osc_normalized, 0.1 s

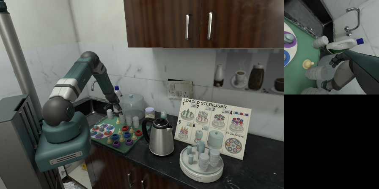R 422 534 118, 40 -4 -91, 9 100 0, 56, tips 15 11 125, 23 83 125, 7 83 125. Base. Camera 164 -662 752, 33 86 -38, 92 -38 -7

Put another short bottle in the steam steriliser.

[0.000, 0.001, -0.014, 0.000, 0.000, 0.000, -0.17, 0.000, 0.000, 0.000, 0.000, 0.000, 0.000, 0.000, 0.000, 0.000, 0.000, 0.000, 0.000]
